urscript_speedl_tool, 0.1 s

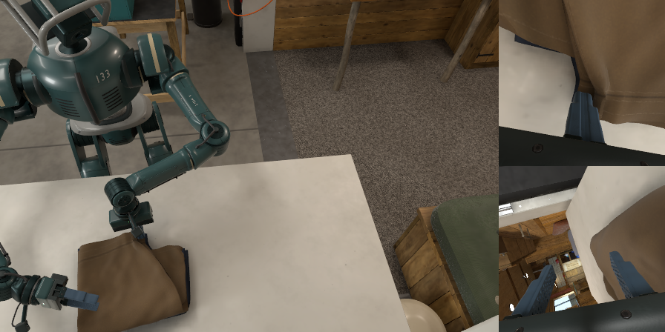R -384 942 254, 94 31 -12, -31 95 5, 70. L -326 1030 479, 4 99 -10, -96 1 -27, 0. Base. Camera 1086, 0 82 58, 100 0 0

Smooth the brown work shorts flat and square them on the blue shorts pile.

speedl(in_tool([0.000, 0.000, 0.000, 0.00, 0.00, 0.00]), a=5) # right
rq_move(93) # right
speedl(in_tool([-0.001, -0.013, -0.056, 0.00, 0.00, 0.00]), a=5) # left
rq_move(255) # left
set_base([0.000, 0.000, 0.00])
